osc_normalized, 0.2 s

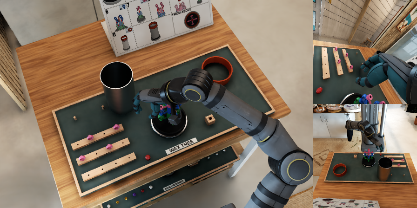R 486 78 165, -6 21 -97, 79 60 8, 27, tips 13 20 105, 20 59 106, 6 59 106. Base. Camera 103 209 968, 43 -19 -88, -41 -91 -1

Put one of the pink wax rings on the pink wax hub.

[-0.003, 0.148, -0.104, -0.083, -0.080, 0.189, 0.33, 0.000, 0.000, 0.000, 0.000, 0.000, 0.000, 0.000, 0.000, 0.000, 0.000, 0.000, 0.000]
